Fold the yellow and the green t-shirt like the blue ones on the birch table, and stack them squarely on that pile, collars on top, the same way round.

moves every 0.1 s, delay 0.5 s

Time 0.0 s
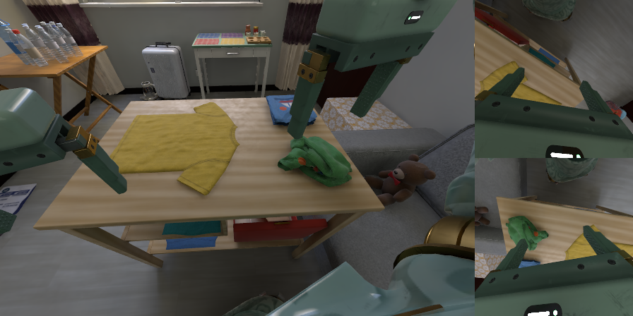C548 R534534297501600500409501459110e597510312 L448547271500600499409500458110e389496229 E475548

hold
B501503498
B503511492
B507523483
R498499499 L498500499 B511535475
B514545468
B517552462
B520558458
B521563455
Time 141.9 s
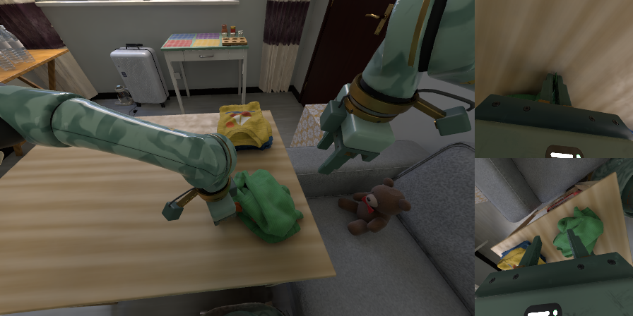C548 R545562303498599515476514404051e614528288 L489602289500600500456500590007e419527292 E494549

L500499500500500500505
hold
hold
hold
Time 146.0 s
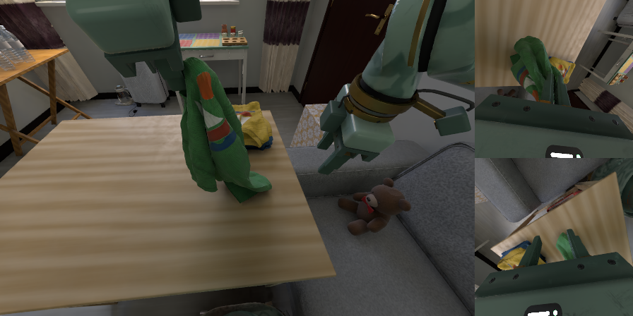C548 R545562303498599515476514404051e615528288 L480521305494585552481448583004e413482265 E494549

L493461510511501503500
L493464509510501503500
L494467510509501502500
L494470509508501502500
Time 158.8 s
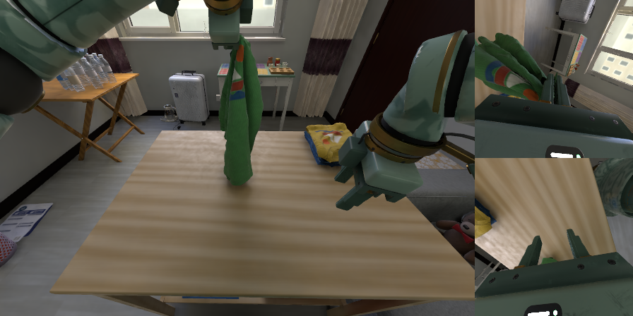C541 R552565297499599515467514407051e620531275 L495513360500557582500418557004e433509294 E500541

L500535464490500500500
L500534465490500500500
L500535466490500500500
L500536467490499500500
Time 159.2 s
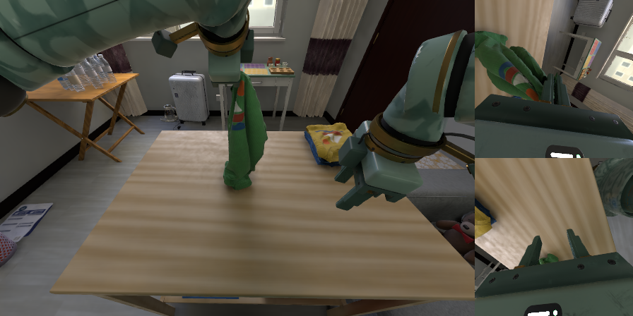C541 R552565297499599515467514407051e620531275 L495528345499566575499425566004e427510293 E500541

L500536468489500500500
L500535470489500500500
L500534471489500500500
L500534471489500500500
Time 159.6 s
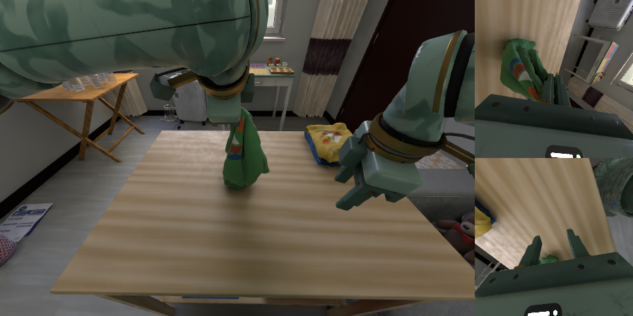C541 R552565297500599515467514407051e620531275 L496544329500576565500435576004e424510292 E500541

L500533472489500500500e503516506
L500533473490500500500
L500532474491500500500
L500530475491500500500
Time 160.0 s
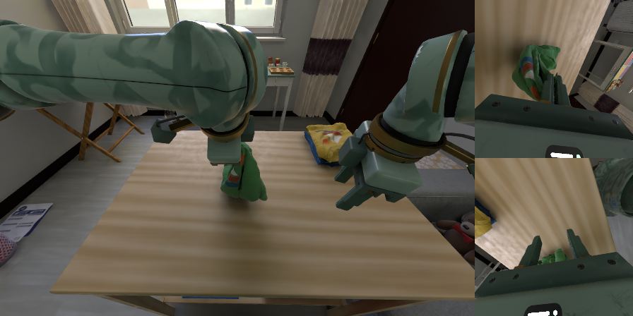C541 R552565297500599515467514407051e620531275 L496557318500584555499445584004e424511293 E500541

L500529476491500500500
L500529477491500500500
L500528478491500500500
L500527478492500500500
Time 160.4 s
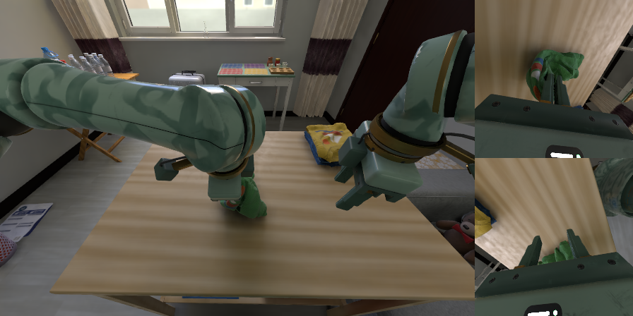C541 R552565297500599515467514407051e620531275 L496571306500591542499458591004e425517295 E500541

L500526479492500500500e503522504
L500523481493500500500
L501514488
hold
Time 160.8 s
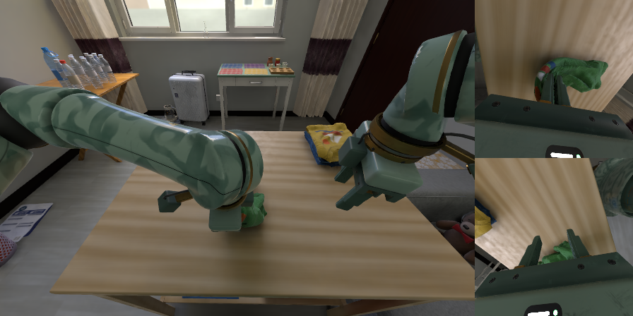C541 R552565297500599515467514407051e620531275 L496584297499595531499469595004e426523297 E500541

L500500499499500500500
hold
hold
R498500501500499500500 L500499499500500500540
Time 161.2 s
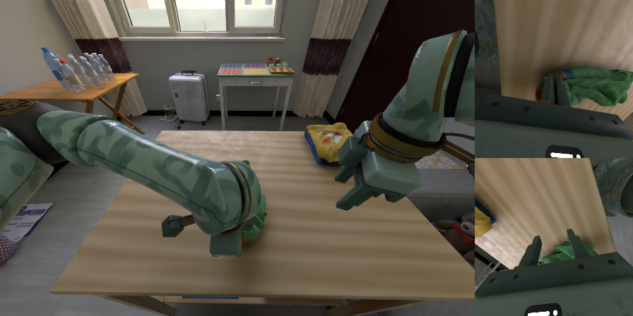C541 R552565297500599515467514407051e620531275 L496594289499598521499479598004e428531299 E500541

R497501502499497500500 L500498499500500500540
R495502504498496500500 L498493500500500500527
R494502506498495499500 L496486500
R492502507498494499500 L493479500
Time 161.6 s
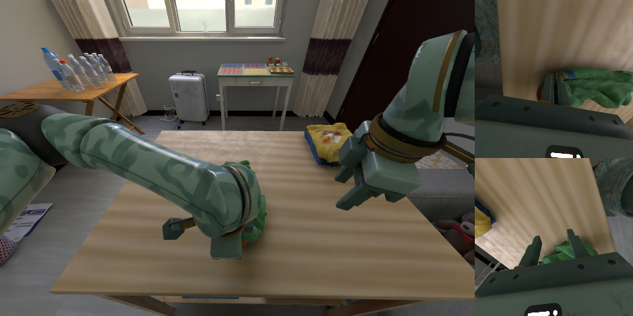C541 R552565297500599515467514407051e620531275 L496595288499598520499480598004e428532299 E500541

R492503508497493500500 L490475500
R491503509497492500500 L487474501498500500500
R491503509497492499500 L484475503496500500500
R490503509497492499500 L479476508494500500500
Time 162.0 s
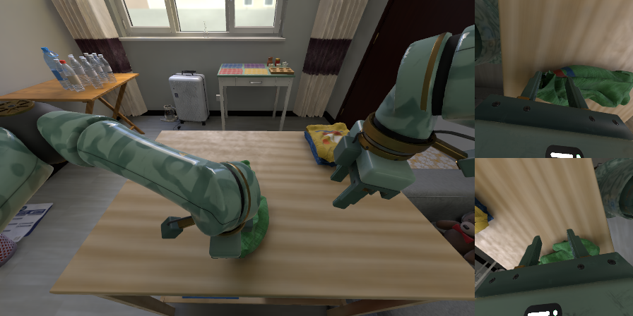C541 R551565298499599513471512405051e618532276 L495593288499598520499480598051e428531299 E500541

R490504509497492499500e490499509 L476476514493500500500e470498489
R491504509497492500500e489498508 L475479519493500500500
R491503508497493500500 L474482522493500500500
R492502507497494500500 L475486523494500500500
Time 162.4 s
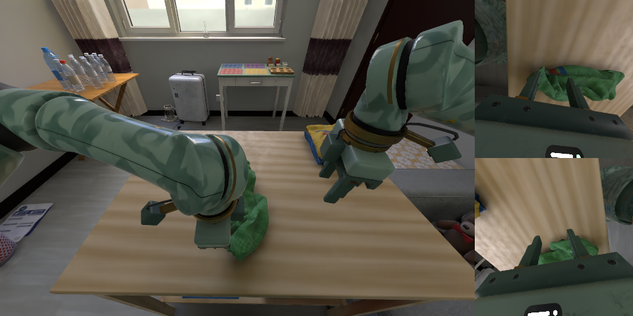C541 R547567302499600508481508402051e615534280 L491583289500598518499482598051e422524297 E500541

R493502506498494499500 L476489523495500500500
R495502505499495499500 L480493520496500501500
R497501504499497500500 L485496516497500501500
R499500502 L492498509
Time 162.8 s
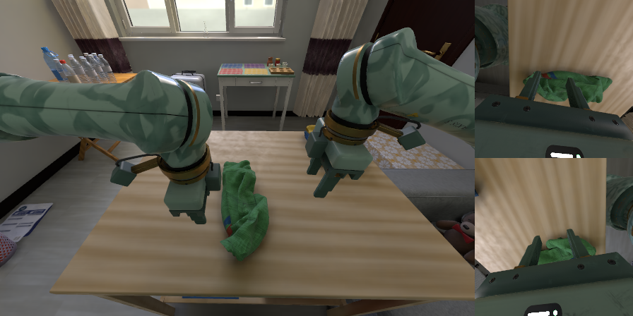C541 R543568306499600503492503400051e610534284 L481574295500600508499492600051e411522292 E500541

hold
hold
L500500499500500500500
R499500499500499500485 L500500499500500500482
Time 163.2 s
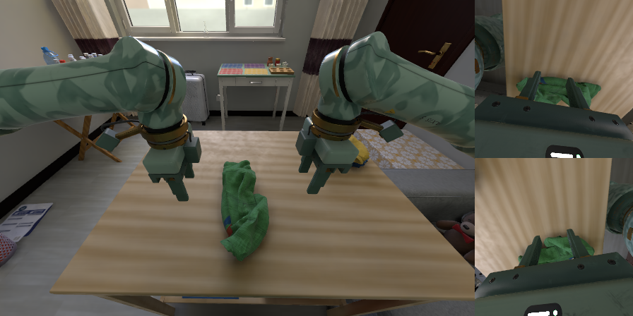C541 R541569308500600500500500400051e606535287 L472570304500600501499499600051e403523288 E500541

R497500498500497500500 L499500500500502500500
R495501497500495500500 L498499501500505500500
R492502495500493500500 L498500501500507500500
R489502494500491500500 L498501502500509500500
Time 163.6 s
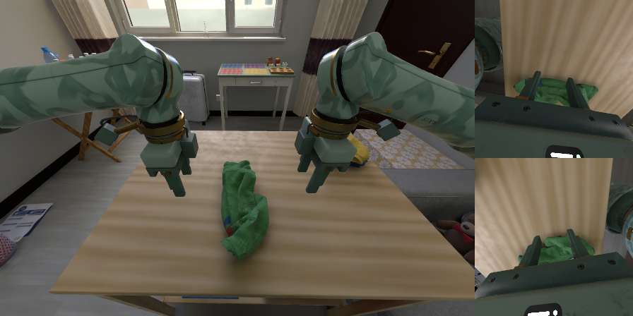C541 R541569309500600500501500400051e606535287 L471569306500600500499500600051e401523288 E500541

R487503493500488500500e492498505 L497501503500511500500
R486505493500487500500 L496500503500512500500
R484507492500486500500 L495501503500514500500
R482508491500484500500 L496501504500515500500
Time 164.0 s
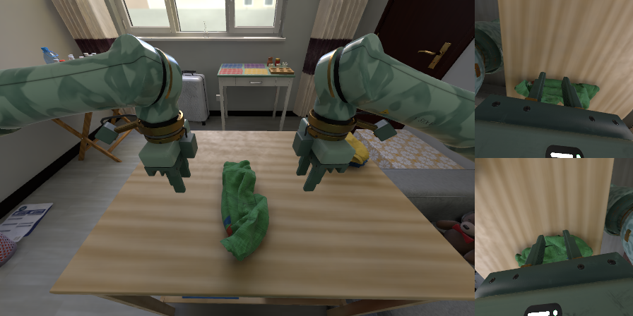C541 R539570308500600500506500400036e605535288 L470569306500600500504500600033e401524288 E500541

R481510491501483500500 L495501504501516500500
R480511491500483500500 L495501504501516500500
R480512491500483500500 L495501504500516501500
R480513491500483501500 L495501504500516501500
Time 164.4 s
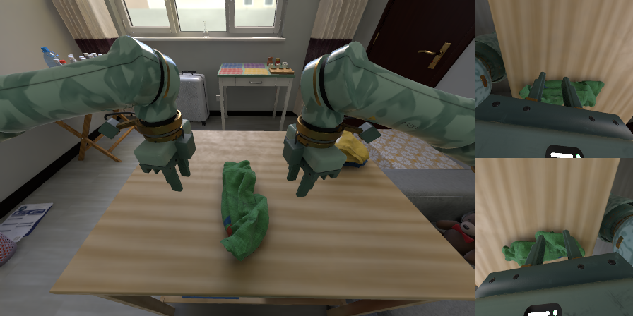C541 R534572305500600499522499403036e602535290 L469570307500600500520500598033e401526288 E500541

R480514491500483501500 L495501504500516500500
R480514491500483500500 L495501504500515500500
R481515492500485500500e483511505 L495501504500514500500
R483515493500486500500 L497501504500513500500
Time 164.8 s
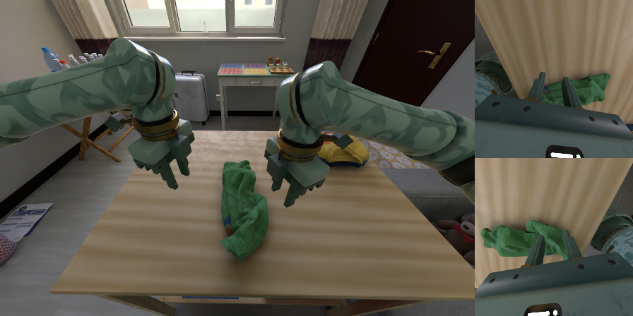C541 R526576302500600500545500411036e595540294 L467571309500600500542500591033e399529288 E500541

R486514494500488500500 L497501503500512500500
R487513495500490500500 L497501502501510500500
R490511496500492501500 L497500501501508500500
R492508497501493501500 L498500501500506500500e501506501
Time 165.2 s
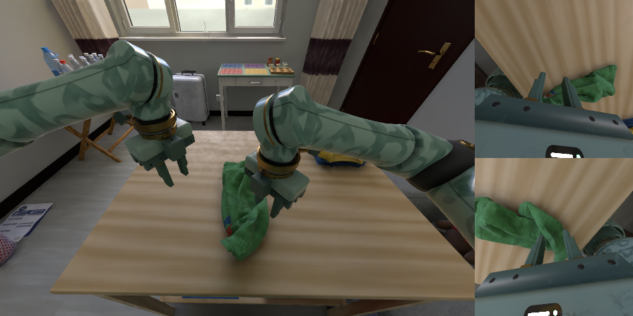C541 R517582298500600500566500425036e587546297 L465571311500600500561500579033e399532288 E500541

R496504498
R498501499500499500500 L500500500500501500500
R500499499
hold
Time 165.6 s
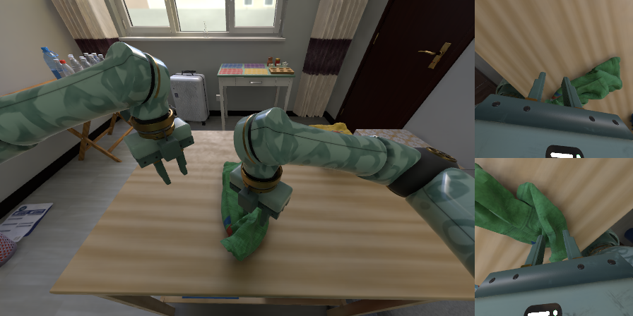C541 R511589296500600499578499438036e580552298 L463572313500600500574500567033e398535288 E500541

R500500499500500500495
R500503500
R500506500
R501510500
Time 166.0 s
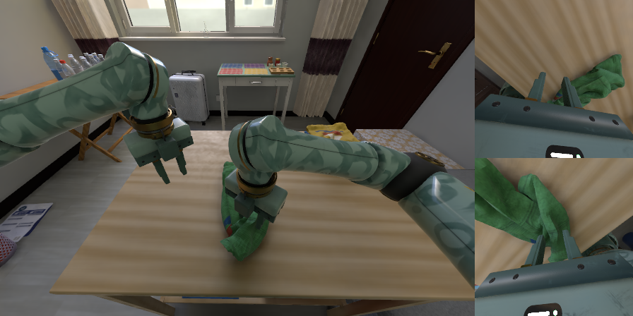C541 R510590296500600500580500441036e579554298 L463572313500600500576500565033e398536288 E500541

R501513499
R501514499
R500514500
R500512500
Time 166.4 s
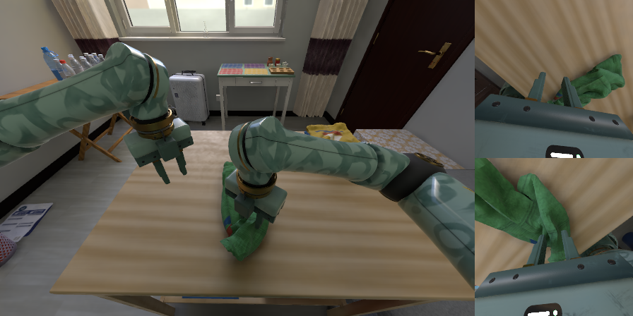C541 R510591296500600500580500441031e579555298 L463572313500600500576500565033e398536288 E500541

R500508500
R500504500
R500501500
hold
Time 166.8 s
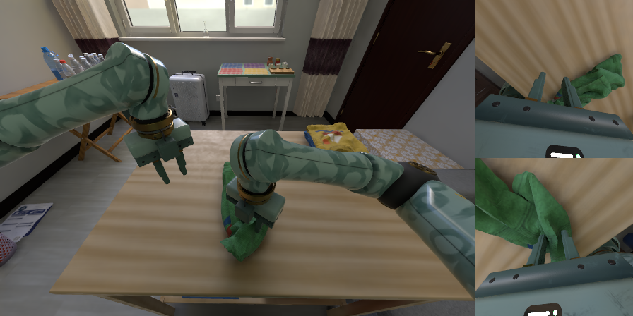C541 R510596296500600500580500441031e579559297 L463572313500600500576500565033e398536288 E500541

hold
hold
hold
hold
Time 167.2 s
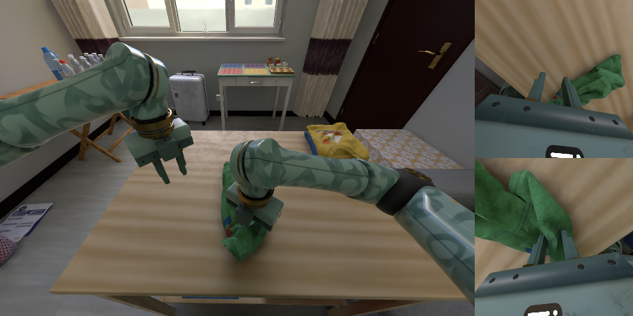C541 R510600296500600500580500441031e579562296 L463572313500600500576500565033e398536288 E500541

R500500499500500500490
R500500499500500500490
R500499500500500500490
R500499500500500500490e499503499
R500499500500500500493
R500500499500500500495
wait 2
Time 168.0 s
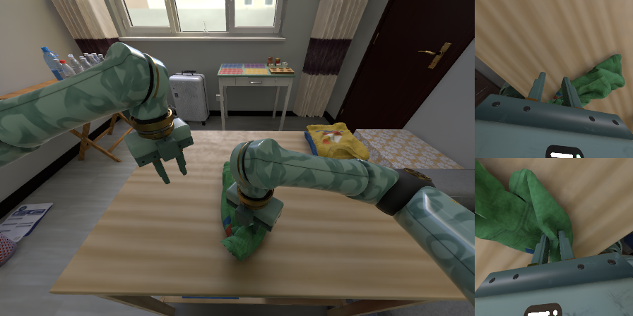C541 R510600296500600500580500441021e579562296 L463572313500600500576500565033e398536288 E500541

hold
R500500499500500500490
hold
hold
hold
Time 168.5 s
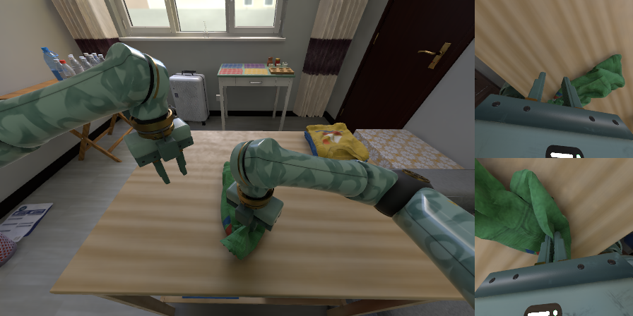C541 R510600296500600500580500441005e579563295 L463572313500600500576500565033e398537288 E500541

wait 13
R501498499
R504494498501503500500
R507489497500505500500
R510484496500508500500
R513481496500510500500
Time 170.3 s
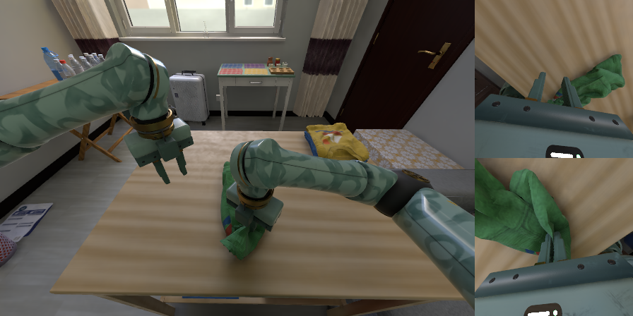C541 R510600296500600499580500441004e579563295 L463572313500600500576500565033e398537288 E500541

R516482495500512500500
R518484495500514500500
R520489496500516499500
R521493496499517499500e520490493
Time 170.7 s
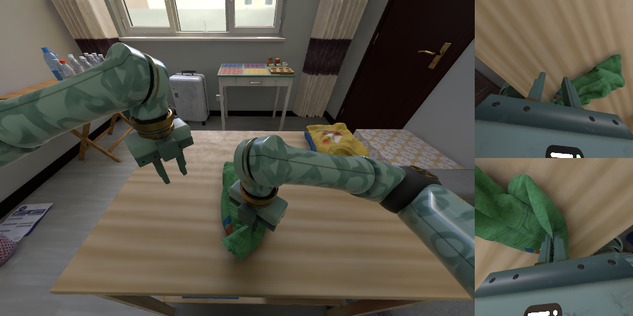C541 R512596295500600500576500435004e582558296 L463572313500600500576500565033e398537288 E500541

R522495496499517500500
R523496496500517500500
R522496497500518500500
R521497497500518499500
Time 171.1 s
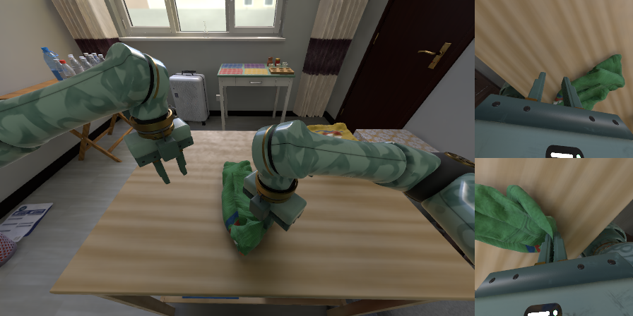C541 R519590294499600501565501424004e588552296 L463572313500600500576500565033e398537288 E500541

R521498498500516499500
R520498498500515500500
R517498498500513500500
R514499499500511500500
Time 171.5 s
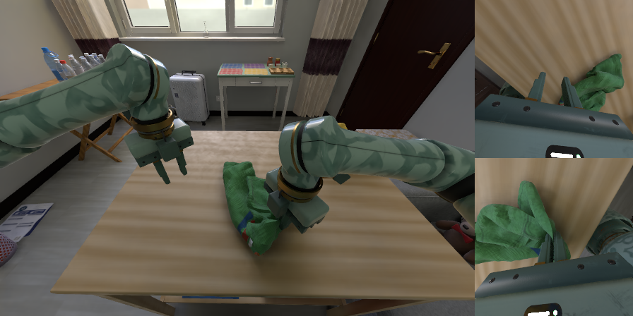C541 R528588292500600500544500410004e597548292 L463572313500600500576500565033e398537288 E500541

R511499499500509500500 L500499499
R509499499500507500500
R505499499
R502500500
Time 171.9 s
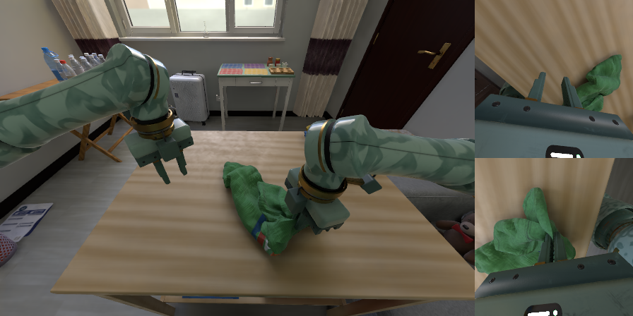C541 R536587292500600500522500402004e606545287 L463572313500600500576500565033e398537288 E500541

hold
hold
hold
hold
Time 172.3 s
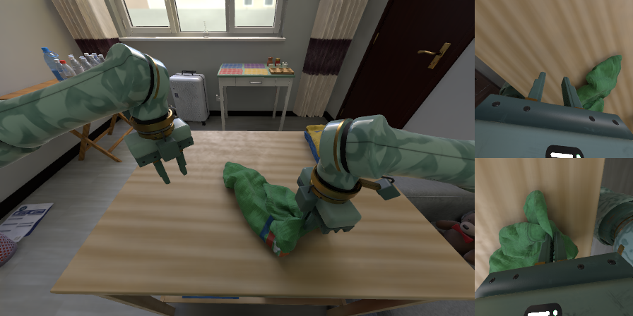C541 R541587291500600500510500400004e611543283 L463572313500600500576500565033e398537288 E500541

hold
R500499499500501500500
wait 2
R501495498e499500501
R501491496500501500500
R502485493500502500500
R503481491500503499500
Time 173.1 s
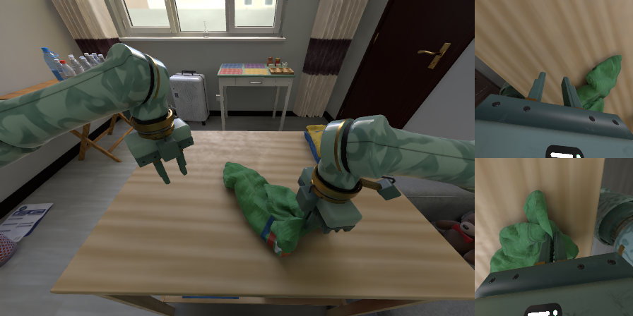C541 R541587291500600500510500400004e611543283 L463572313500600500576500565033e398537288 E500541

R503479490500503499500
R503478490499503500500
R503478490499503500500
R503479491500503500500
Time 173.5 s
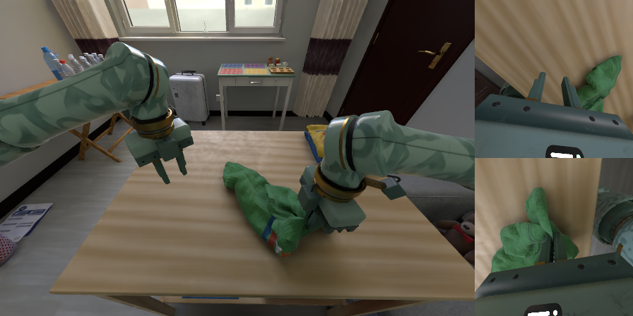C541 R541585290500600500509500400004e611542283 L463572313500600500576500565033e398536288 E500541

R503483492500503500500
R502488494
R501494497
hold
